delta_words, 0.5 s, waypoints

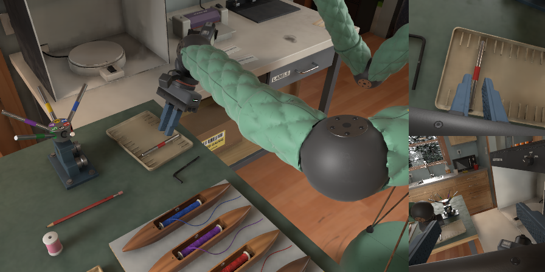R 139 320 1145, -92 7 -38, -38 -2 92, 110. L -100 589 742, -37 87 -34, -68 -1 73, 17. Camera 643, 0 64 77, 100 0 0

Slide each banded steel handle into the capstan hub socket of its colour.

R right 0 tipaway 0 L left 15 down 33 near 13 tipnear 1
